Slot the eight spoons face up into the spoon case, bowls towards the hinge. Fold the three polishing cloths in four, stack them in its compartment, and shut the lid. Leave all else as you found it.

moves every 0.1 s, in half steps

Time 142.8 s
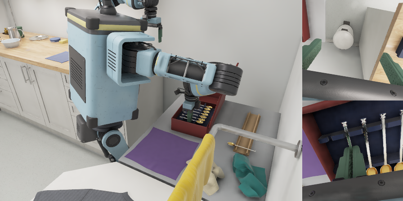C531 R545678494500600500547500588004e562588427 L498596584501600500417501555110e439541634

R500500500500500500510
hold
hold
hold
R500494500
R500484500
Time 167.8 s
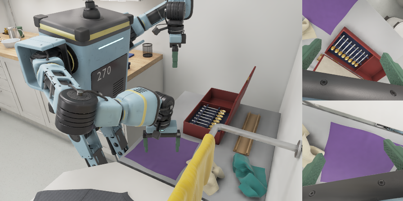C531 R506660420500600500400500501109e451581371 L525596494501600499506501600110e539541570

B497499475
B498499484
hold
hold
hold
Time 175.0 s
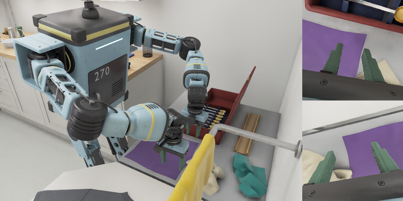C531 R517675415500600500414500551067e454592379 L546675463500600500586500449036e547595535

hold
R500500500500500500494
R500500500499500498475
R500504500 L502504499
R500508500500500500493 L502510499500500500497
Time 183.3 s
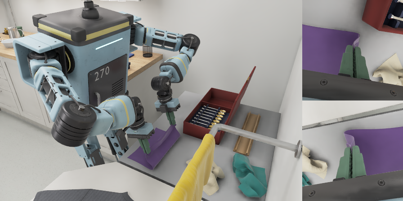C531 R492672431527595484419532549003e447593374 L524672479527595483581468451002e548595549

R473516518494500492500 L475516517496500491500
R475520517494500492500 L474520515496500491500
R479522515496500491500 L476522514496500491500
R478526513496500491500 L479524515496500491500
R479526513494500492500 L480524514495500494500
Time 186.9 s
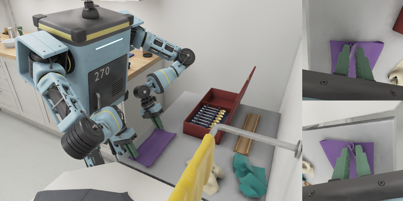C531 R477687440543586474426550545013e447612382 L509686489543587474574450455012e542613547

R495498503500500500505 L495498503500500500506
R493496504 L489494505
R490496507500500500504 L487492506500500500508
R488494508 L487490509
R488492508 L485488510
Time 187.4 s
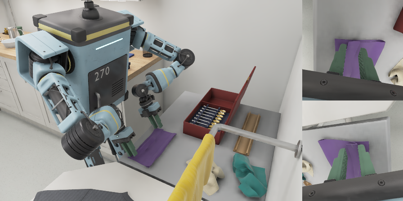C531 R475686441543586474426550545022e447613382 L506684490543587474574450455024e542614547

R488488508 L485484510
R487484506 L484480508
R487482506 L487478509e501494493
R488480508500500500503 L488480508
R488480508 L491484504
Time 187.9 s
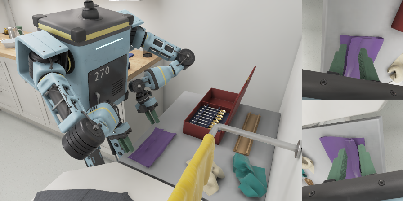C531 R472681443543586474426550544025e447613383 L502679493543587474574450455024e542613546

R489484505 L495492503
R493490504 L498496501
R495494503
hold
hold
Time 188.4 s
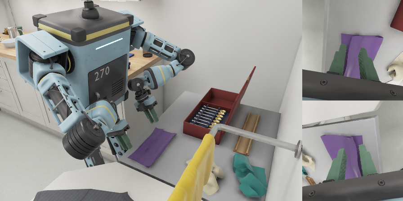C531 R470678444543587474426550544025e448613383 L502678493543587474574450455024e542613546

R504502500503500505497 L501502497502500504500
R509504500505500511492 L504506494507500510493
R514508497509500518500e500476487 L509510491511500517500
R518512496513500522494e498470483 L513510485513500522487
R521512496517500525500 L513510482516500528500
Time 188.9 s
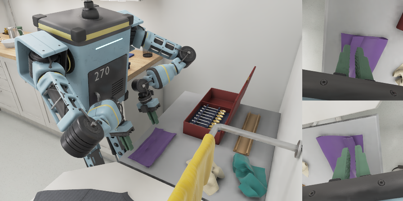C531 R473680444532593480420538547011e448608380 L503679491532593481579463452010e544609547

R519512497519500529497 L513512482519500529497
R521510498517500530500 L513510482519500529500
R521510498517500530495 L512510483516500528495
R518510500516500523500 L510510484512500525500
R513512500513500518500 L507512487511500521500e502490490
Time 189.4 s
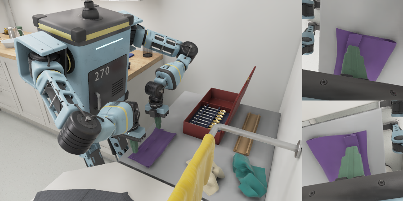C531 R478683443508600495415510551000e447603378 L506682486509599495585490449000e546604547

R508514498508500512500 L505514493508500512500
R504514498504500507500 L503516496504500504500
R500516500 L500516500
R500514500 L500514500
R500512500 L500512500
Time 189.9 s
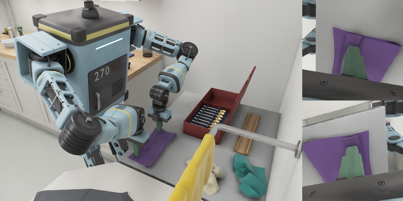C531 R479687443500600500414500551000e448604378 L507686485500600500586500448000e545605545

R500510500 L500510500
R500508500 L500508500
R500506500 L500506500
hold
R498502501 L500502500
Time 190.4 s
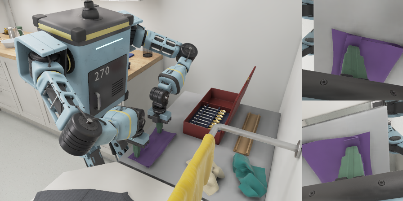C531 R479689443500600500414500551000e447605379 L507688485500600500586500448000e545606545

R496502502 L496502502
R495502503 L494500505
R491500504 L492500506
R487500506 L490500507
R488502508 L487500506
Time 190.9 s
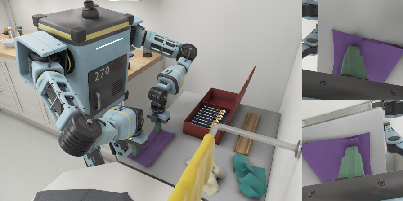C531 R477689444500600500414500551000e447606379 L506689486500600500586500448000e545607546

R488502508 L487500506
R487500509 L488500508
R486500507e503498501 L487500509
R487502506 L487500509
R488500508 L488500508
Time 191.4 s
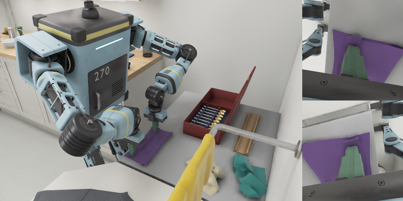C531 R474689446500600500414500551000e447607379 L502689488501600500586500448000e544608546

R487500509 L488500508
R488502508 L487500506
R488502508 L487502506
R487502506 L488502508
R489502505 L490500507
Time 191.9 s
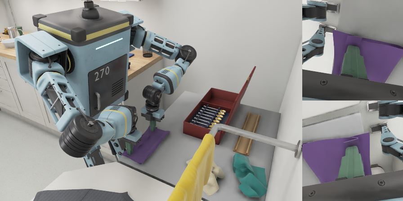C531 R471689448500600500414500551000e447608380 L499689490500600500586500448000e544609547

R493502504 L493500504
R496502502 L496500502
hold
hold
R502500499 L504500498
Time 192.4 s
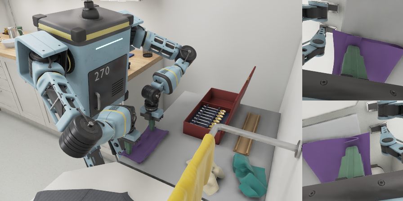C531 R470689449500600500414500551000e447608380 L498689491500600500586500448000e544609547

R505500497 L507500496
R513502494 L512500492
R519502488 L517500489
R521500487 L519500488
R522500487 L521500487
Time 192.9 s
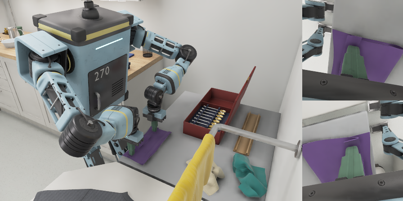C531 R473689447500600500414500551000e447607379 L502689488500600500586500448000e544608547

R522502487 L522500487
R522500487 L522500487e504488496
R521500487 L521500487e504488496
R521502487 L520500486e503492496
R522500487 L521500485e503494496
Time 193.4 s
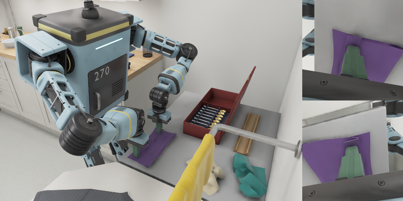C531 R480689443500600500414500551000e448605379 L508689485500600500586500448000e545606545

R522500487 L521500487
R521502487 L521500487
R521500487 L521500487
R519500488 L519502488
R519500488 L517500489
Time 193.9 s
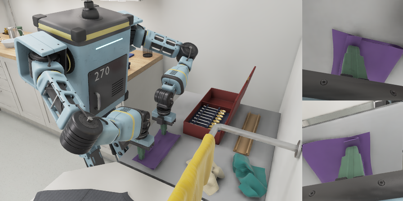C531 R485689440500600500414500551000e448604379 L513689482500600500586500448000e545605544

R513500491 L513500491
R508500494 L509500496
R504498498 L504498498
R500496500 L502494499
R498492501 L500490500
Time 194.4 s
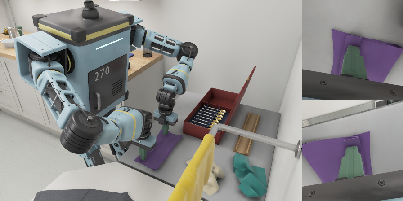C531 R487689439500600500414500551000e449603379 L515688480500600500586500448000e546604544

R500488500 L500488500
R500488500 L500490500
R500492500 L500494500
hold
hold
L500500500
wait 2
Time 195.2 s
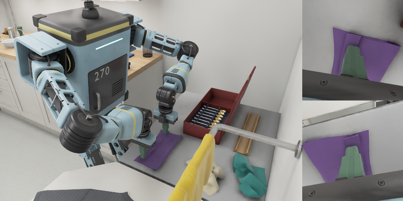C531 R487686439500600500414500551000e448602378 L515686480501600500586500448000e546603544

R504500498501500502500 L502500499501500502500
R504500496502500504510 L505500497502500504510
R508498494504500504506e504490500 L512498496503498505506
R512498492505500506500 L513498496504500507507
R513500489504500509503 L517500494504500509500
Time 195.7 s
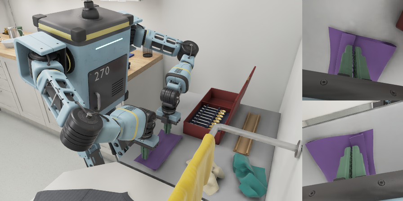C531 R489686437496600503414495551002e449601378 L517686480496600503586505449004e546602544

R513502489504500509500 L516500492504500509504
R511502490503500505500 L513500494504500507500
R506502495502500504500 L509502496
R504504498 L506506499503500501500
R502508499 L502508499
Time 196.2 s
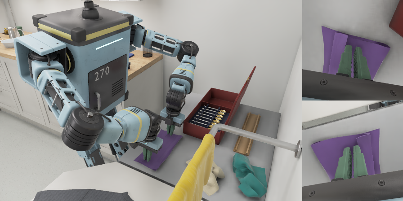C531 R491687435491599505415490551006e450601379 L520686478491599506585510449006e546602543

R500510500 L500510500
R500508500 L500510500
R500508500 L500508500
R500508500 L500506500
L500506500
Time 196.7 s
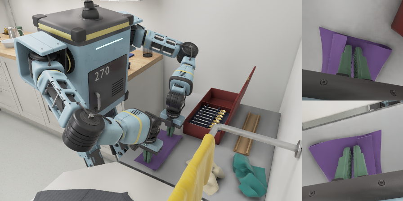C531 R491689435491599505415490551006e450602379 L520689478491599506585510449006e546604543

R500502500500500500504 L500504500500500500504
R498502501 L499502503497500499500
R496502502498500496509 L497502504496500497511
R495502503497500495500 L496502504498500496500
R493502504497500495508 L493502504497500495508e502496499
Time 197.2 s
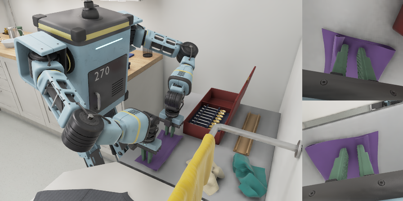C531 R490689436494600504414493551025e450602379 L519689479494600504586507449024e546604543

R491502504498500496500 L491502504497500495500
R491502504498500496508 L494502505498500496508
R491502504 L492502506499500498500
R493502504499500498508 L492502506499500498508
R491502504499500498500 L492502506
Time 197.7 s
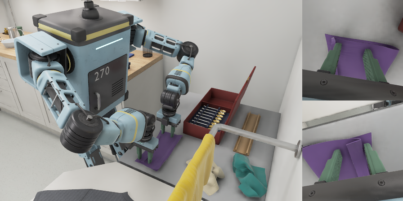C531 R488689437497600502414496551043e449603379 L517689480497600502586503448041e546604544

R491502504499500498508 L492502506500500500509
R491502504 L491502504
R491502504500500500508 L493502504499500498508
R491502504 L491502504
R493502504500500500508 L492502506500500500508
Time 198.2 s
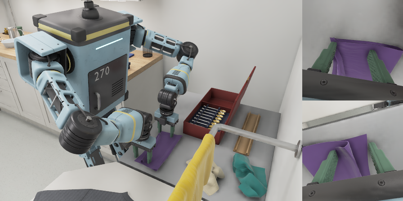C531 R486689438498600502414498551059e448603378 L515689481498600501586502448058e546604545

R492502506 L492502506
R492502506500500500508 L494502505500500500508
R492500506 L494500505
R493502504500500500504 L493502504500498500504
R495502503 L493502504
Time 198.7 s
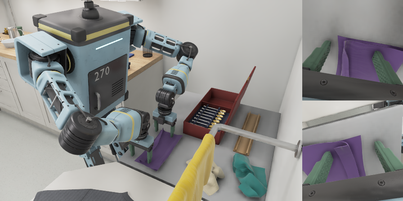C531 R484689440499600501414498551079e448604378 L513689483499600501586501449078e546605545

R495500503 L495500503
R496498502 L496498502
R498494501 L498494501
R500488500 L500488500
R500482500499500498500 L500482500
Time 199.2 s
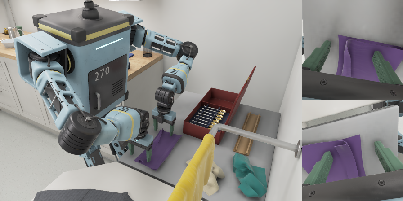C531 R483688440499600501414498551079e447603378 L512687483499600501586502449078e546604546

R500478500e505482497 L500478500499500498500
R499476503499500498500 L500476500
R499478503 L498478501
R500480500 L498480501
R500484500 L500486500499500498500
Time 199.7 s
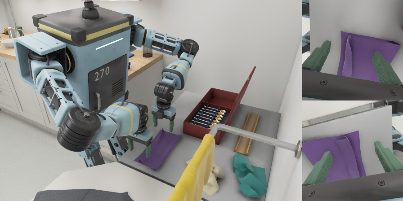C531 R483681440500600500414500551079e448599377 L512681483500600500586500449078e547601547

R500492500 L500492500
R498498501
L500498500
R500500500
hold
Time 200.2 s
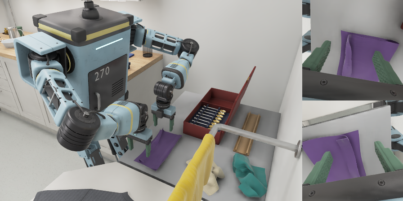C531 R483681440500600500414500551079e448599376 L512680483500600500586500449078e547600547

R500500500500500500497 L500502500500500500497
R503502501 L501502497501500502497
R507502501500500500488 L499502494501500502490
R512504501501500502500 L499504489
R515506499502500504487 L499504485501502502491
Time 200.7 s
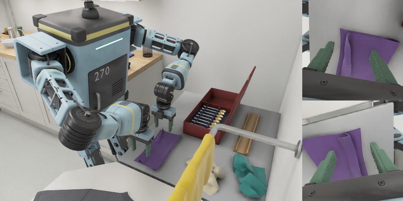C531 R485681440499600501414499551057e449599377 L512681482499600500586501449060e547601546

R518508500502500504500 L500506482502502504500
R521508501502500504488 L501506479502500504490
R521508501502500504500 L499506480502500504500e497498477
R521508501502500504488 L500506482502500504491
R520508499504500504500 L502506481
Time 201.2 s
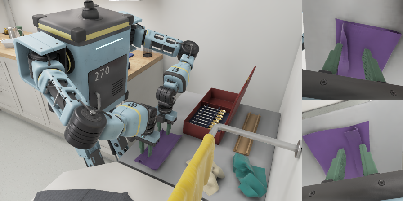C531 R490684440495600503414494551027e452600380 L512682476496600502586505448038e546601540

R520508499504500504488 L499506480502500504490
R521508501502500504500 L499506480502500504500
R521508501502500504493 L499506480502500504491
R515508499 L499506480
R512508501501500502500 L501506479501500502491
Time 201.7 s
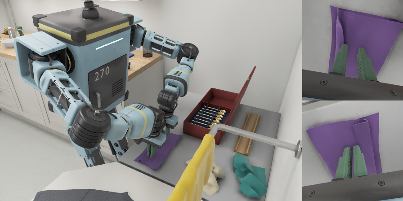C531 R495686440492600505414490551006e454602382 L512684471493600504585508449013e545603535

R507508501 L500506482502500504500
R504508500 L500506482502500504500
R502508499 L500508487
R500510500 L500508491501500502500
R500508500 L500508496
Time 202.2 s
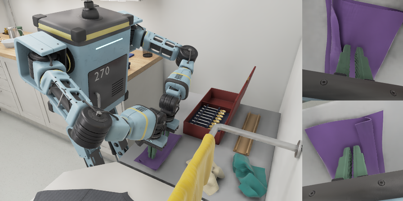C531 R496688441491599505414490551006e455603384 L512686467491599505585511449010e543605531

R500508500 L501508497500500500503
R500506500 L500508500
R500504500 L500508500500500500496
L500508500
L500506500
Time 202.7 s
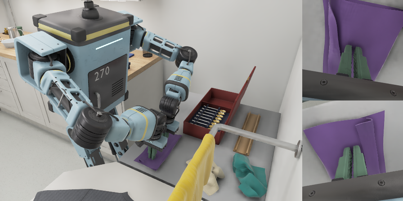C531 R496689440491599505414490551006e455604384 L512688467491599505585511449006e543606531

L500504500
R500500500500500500505 L500504500500500500504
R498502501 L498502501499500498500
R496502502498500496508 L496502502498500496508
R493500504497500495500 L496502504497500495500
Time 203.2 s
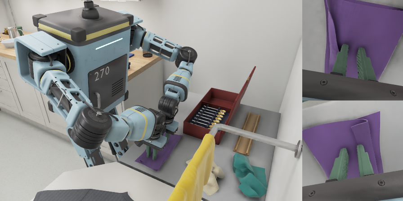C531 R495689441493600504414492551018e455604384 L512689467493600504585509449018e542606531

R493502504497502495508 L492500506497500495508
R493502504498500496500 L492500506497500495500
R491502504498500496508 L493502504498500496508
R491500504 L493502504499500498500
R493500504497500499508 L491500504499500498508
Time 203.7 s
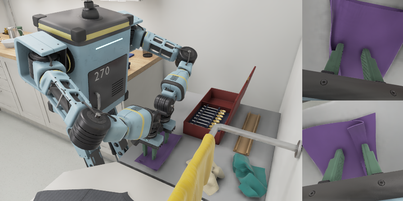C531 R493689442496600503414496551034e454604383 L510689468496600502586505449034e543606532

R494502505 L492500506499500498500
R492500506499500498508 L492502506499500498508
R491500504 L493500504
R493502504500500500504 L493500504500500500504
R495500503 L493500504
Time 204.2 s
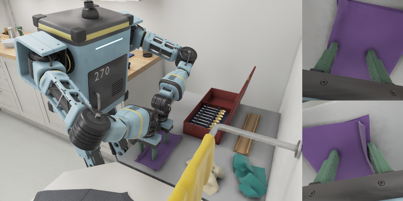C531 R491689443497600501414497551054e453604383 L507689470497600502586503449054e543607532

R495500503
R498502501499500498500 L498502501
Re504494500
L500500500
L500500500500500500500
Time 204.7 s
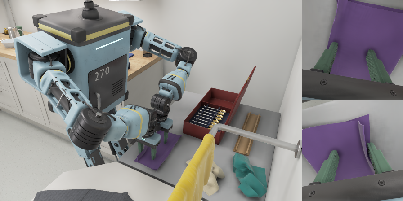C531 R491690444498600501414498551054e454604383 L507689470498600502586503449054e543607532

R500500500
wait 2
R498500501 L500498500
R496498502500500500509 L500494500499500498503
R495494503 L498488501
R495492503499500498511 L498482501499500498503
